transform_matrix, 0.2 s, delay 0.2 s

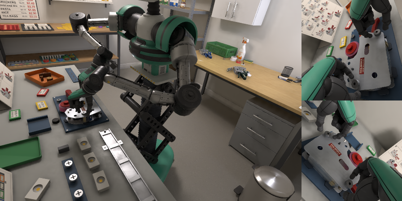R 376 -15 55, 3 -5 -100, 98 17 2, 19, tips 15 23 125, 15 71 125, 7 44 68, -10 40 61, -22 41 54. L 450 130 57, 5 6 -100, -48 87 3, 19, tips 15 -22 124, 15 -70 125, 6 -43 68, -10 -41 60, -22 -40 54. Base. Camera 632 815 537, -54 -67 -51, -81 58 10
right matrix: -0.172 0.985 0.026 0.376 0.984 0.173 -0.046 -0.015 -0.049 0.018 -0.999 0.055; gripper: 0.019; thumb: 0.015 0.023 0.125; index: 0.015 0.071 0.125; middle: 0.007 0.044 0.068; ring: -0.010 0.040 0.061; little: -0.022 0.041 0.054
left matrix: -0.874 -0.485 0.046 0.450 -0.482 0.874 0.058 0.130 -0.068 0.028 -0.997 0.057; gripper: 0.019; thumb: 0.015 -0.022 0.124; index: 0.015 -0.070 0.125; middle: 0.006 -0.043 0.068; ring: -0.010 -0.041 0.060; little: -0.022 -0.040 0.054
base: 0.000 0.000 0.000

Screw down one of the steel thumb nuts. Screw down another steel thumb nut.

right matrix: -0.210 0.977 0.024 0.374 0.977 0.211 -0.043 -0.015 -0.047 0.014 -0.999 0.054; gripper: 0.020; index: 0.015 0.070 0.125; middle: 0.006 0.044 0.073; ring: -0.010 0.040 0.064; little: -0.021 0.039 0.059
left matrix: -0.861 -0.507 0.042 0.449 -0.505 0.861 0.055 0.131 -0.064 0.026 -0.998 0.056; gripper: 0.020; thumb: 0.016 -0.022 0.124; index: 0.015 -0.072 0.125; middle: 0.006 -0.043 0.074; ring: -0.010 -0.041 0.063; little: -0.021 -0.039 0.059
